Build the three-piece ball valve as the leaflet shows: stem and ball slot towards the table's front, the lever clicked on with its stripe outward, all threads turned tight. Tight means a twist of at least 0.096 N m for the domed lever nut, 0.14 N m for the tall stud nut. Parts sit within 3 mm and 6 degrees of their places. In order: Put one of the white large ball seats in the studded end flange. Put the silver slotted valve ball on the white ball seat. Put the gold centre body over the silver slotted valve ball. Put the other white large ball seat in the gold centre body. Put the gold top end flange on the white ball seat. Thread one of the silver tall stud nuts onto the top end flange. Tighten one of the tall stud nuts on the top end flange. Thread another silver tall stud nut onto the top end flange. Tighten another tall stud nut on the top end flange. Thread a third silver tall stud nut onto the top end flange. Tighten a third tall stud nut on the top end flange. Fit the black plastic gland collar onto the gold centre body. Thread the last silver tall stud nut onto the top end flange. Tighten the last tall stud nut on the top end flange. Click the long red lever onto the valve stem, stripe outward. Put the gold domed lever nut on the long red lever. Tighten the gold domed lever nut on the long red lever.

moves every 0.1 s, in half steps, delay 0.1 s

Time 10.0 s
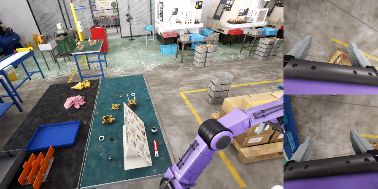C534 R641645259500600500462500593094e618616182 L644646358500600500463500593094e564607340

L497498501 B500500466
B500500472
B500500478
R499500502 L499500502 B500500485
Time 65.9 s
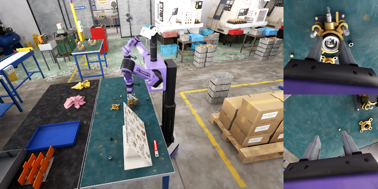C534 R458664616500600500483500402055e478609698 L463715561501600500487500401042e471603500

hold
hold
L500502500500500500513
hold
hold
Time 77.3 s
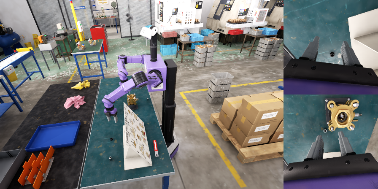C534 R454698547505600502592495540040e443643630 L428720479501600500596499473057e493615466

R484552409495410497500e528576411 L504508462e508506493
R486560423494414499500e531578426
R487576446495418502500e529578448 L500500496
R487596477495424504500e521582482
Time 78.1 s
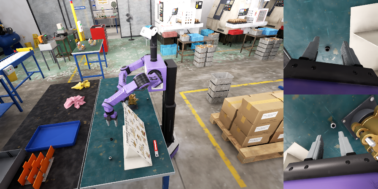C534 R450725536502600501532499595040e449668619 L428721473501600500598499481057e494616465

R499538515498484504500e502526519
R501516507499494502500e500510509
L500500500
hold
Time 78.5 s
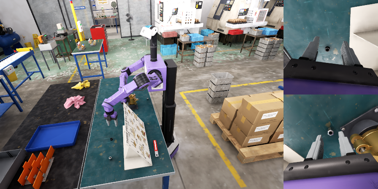C534 R450730538500600500526500597040e449671622 L428721473501600500598499481057e494616465

hold
hold
hold
R505480491502502501500
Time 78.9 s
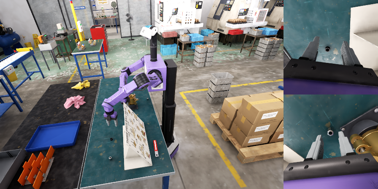C534 R450730538500600500526500597040e449670622 L428721473501600500598499481057e494616465

R509458482
R514436473504496502500e502462465
R514430473504482500500e505464464
R506444485503460499500e504480475
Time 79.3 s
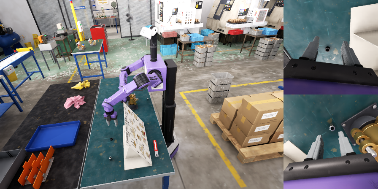C534 R451722535499600501524499597040e449666618 L428721473501600500598499481057e494616465

R496466498501438498500e501498498
R488484510499422497500e499514511
R484494514499416497500e499520515
R484502514498418499500e501524516
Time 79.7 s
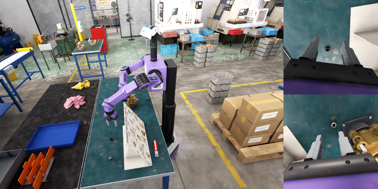C534 R450717535500600501486499599040e449666618 L428721473501600500598499481057e494616465

R486514513498424499500e502530517
R495544513498444499500e507540517
R503576513498466499500e513554518
R508590511e517554515
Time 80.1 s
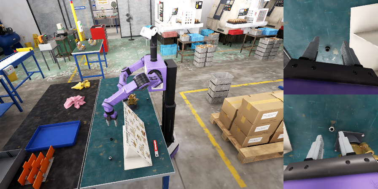C534 R449723537500600501453500588040e450672620 L428721473501600500598499481057e494616465

R507586508e517548511
R505570503499500502500e515536506
R502556501e512528502
R500540500
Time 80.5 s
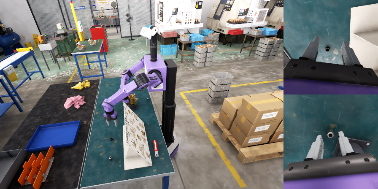C534 R450735538500600500451500587040e453679621 L428721473501600500598499481057e494616465

R500526500
R500514500
R500506500498500499460
R502504501
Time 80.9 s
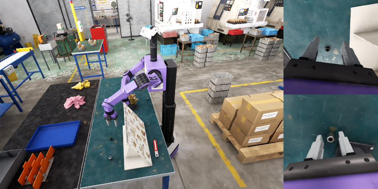C534 R450739538500600500451500587036e453680621 L428721473501600500598499481057e494616465

R502502501500500500500
hold
R500502500
hold
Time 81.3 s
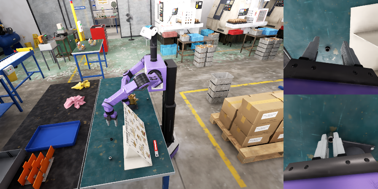C534 R450739538500600500451500587016e453680621 L428721474501600500598499481057e494616465

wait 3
R499488502
R499472502500498500500
R500440500499488502500e487476503
R502412501499474502500e483464498
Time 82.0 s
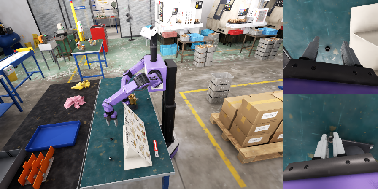C534 R450735538500600500450500587016e452678622 L428721473501600500598499481057e494616465

R504386502501452503500e480452499
R505370503502432505500e478442495
R507364504503418506500e480436492
R509366505504414505500e482436491
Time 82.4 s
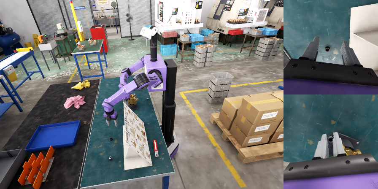C534 R450716538497600500425498567016e449670622 L428721473501600500598499481057e494616465

R511380513505412503500e485442494
R518400523506412501500e487456504
R525428538507412499500e487472516
R532452551508412497500e487488529
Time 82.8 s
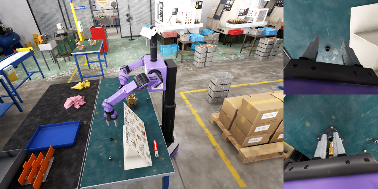C534 R453699541496600500403496524016e446663622 L428721473501600500598499481057e494616465

R538472565507412495500e488506541
R543484574506412492500e486504549
R549490584504412493500e484500561
R552494590503412495500e486506571
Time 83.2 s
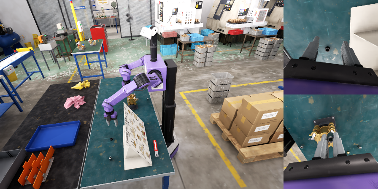C534 R459695552498600501403498475016e444663630 L428721473501600500598499481057e494616465

R556496597500412496500e492516572
R557500595500418496500e498534573
R545516578500434496500e505544559
R534534556500454496500
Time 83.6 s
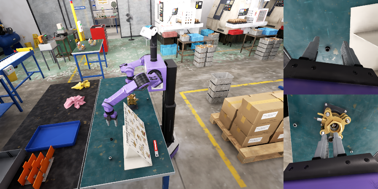C534 R468695566499600500424499435016e443668641 L428721474501600500598499481057e494616465

R518544530501474498500
R509542514
R504528505
R501514503500498500500
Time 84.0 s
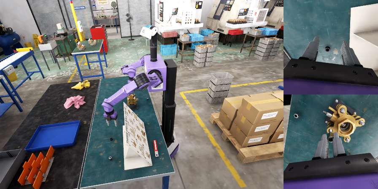C534 R470701570500600500432500427016e446675645 L428721473501600500598499481057e494616465

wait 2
R500500500
hold
R501502498
R500508500
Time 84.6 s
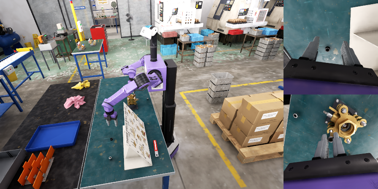C534 R470702570500600500432500427016e446675645 L428721473501600500598499481057e494616465

R500512500
R500516500
R500518500
R500518500
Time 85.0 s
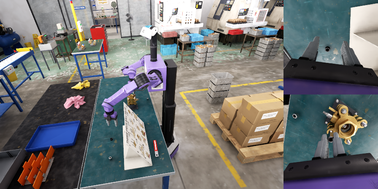C534 R470704570500600500432500427016e447677645 L428721473501600500598499481057e494616465

R500516500
R500510500
R500506500
hold
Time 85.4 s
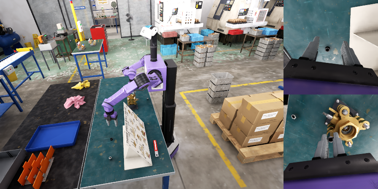C534 R470706570500600500432500427016e448679646 L428721474501600500598499481057e494616465

hold
R498504499500546500500
R498504499500592500500e488472505
R498504499500632500500
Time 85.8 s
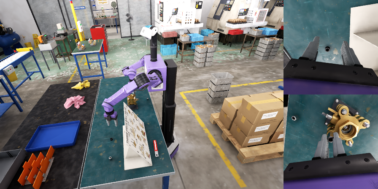C534 R470706570500600500420500440016e447677646 L428721474501600500598499481057e494616465

R498504499500644500500e481450510
R498504499500648500500
R498504499500650500500e482442509
R498504499500652500500
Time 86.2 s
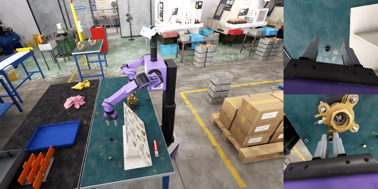C534 R470706570500600499401500516016e443668648 L428721474501600500598499481057e494616465

R499504502500652500500e487442504
R499504502500650500500
R500504500501650498500e491442500
R500504500501650498500 L500500500
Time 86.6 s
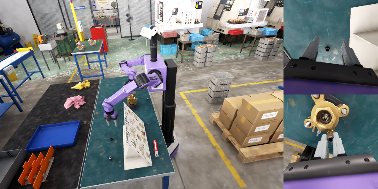C534 R470706570500600499445500584016e441658649 L428721473501600500598499481057e494616465

R500504500501652498500e495438497
R500504500501652498500e496442498
R500504500501650498500
R500504500501650498500e501442494
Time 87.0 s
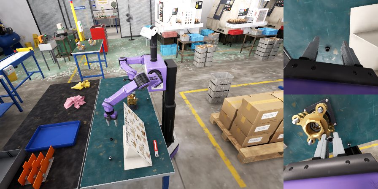C534 R470706570500600499525501597016e440648649 L428721474501600500598499481057e494616465

R500504500501650498500
R500504500501652498500e506442489
R500504500500650500500
R500504500502650501500e509440487
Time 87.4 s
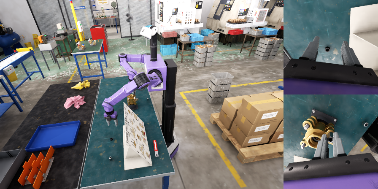C534 R470706570500600499588500547016e441638648 L428721474501600500598499481057e494615465

R500504500500650500500
R500504500501652498500e514440487
R500504500501646498500
R498504499501622498500e515450488
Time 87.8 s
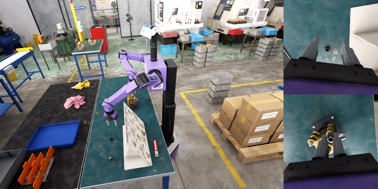C534 R470706570500600500594500467016e443628646 L428721474501600500598499481057e494615465

R498504499500590500500
R498504499500552500500
R498504499500526500500
hold
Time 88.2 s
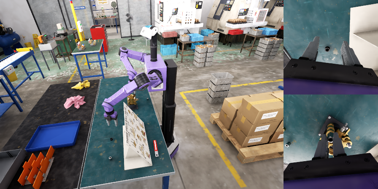C534 R470706570500600500574500433016e445623645 L429721474501600500598499481057e494616465

hold
hold
R498504499500500500513
hold
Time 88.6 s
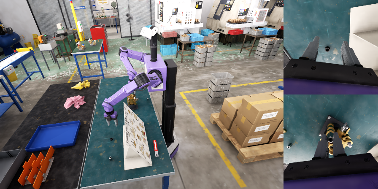C534 R470706570500600500573500432024e445622645 L428721474501600500598499481057e494616465

hold
hold
R502500501500492500500
R502500501500454500500e491524504
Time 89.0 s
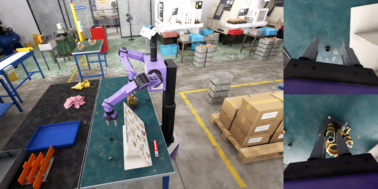C534 R470707570500600500574500433029e445623645 L428721473501600500598499481057e494616465

R502500501500410500500e486544511
R500500500500374500500e482560513
R499500502500358500500e484564514
R499500502500352500500e486566509
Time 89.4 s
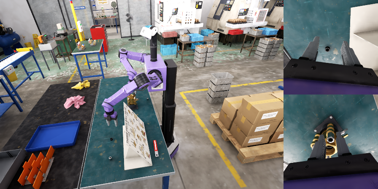C534 R470707570500600500599500484029e442631647 L428721473501600500598499481057e494616465

R500500500499352502500e488564510
R500500500499352502500e491564509
R500500500499352502500
R500500500500352500500e496560503
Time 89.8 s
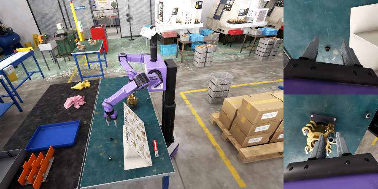C534 R470707570500600500579500562029e441641648 L428721474501600500598499481057e494616465

R500500500502350501500e497564501
R500502500502352501500
R500502500499352502500e503562499
R500500500500352500500e504562502
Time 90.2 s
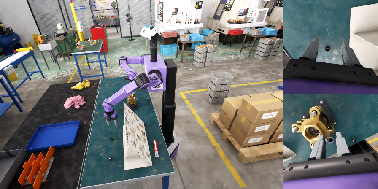C534 R470707570500600500508500600029e440651648 L428721474501600500598499481057e495616465

R500500500500350500500
R499500502500350500500e509564500
R500500500500352500500
R500500500500352500500e513564497
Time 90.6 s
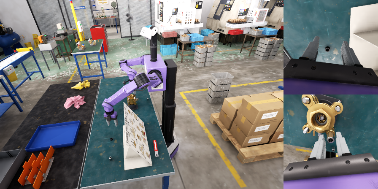C534 R470707570500600500431500573029e442661648 L428721474501600500598499481057e494616465

R502502501500352500500
R500500500500350500500e518568496
R500500500500358500500
R500500500500392500500
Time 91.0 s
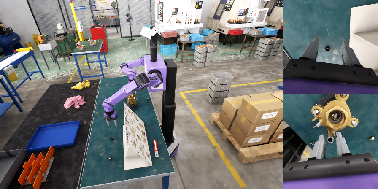C534 R470707570500600500400500499029e444671648 L428721474501600500598499481057e494616465

R500500500500434500500
hold
hold
hold
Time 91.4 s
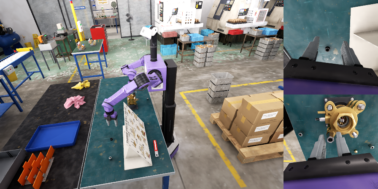C534 R470707570500600500405500470029e445673647 L428721473501600500598499481057e494616465

R502500501500500500471
hold
hold
hold
R500500500500508500500
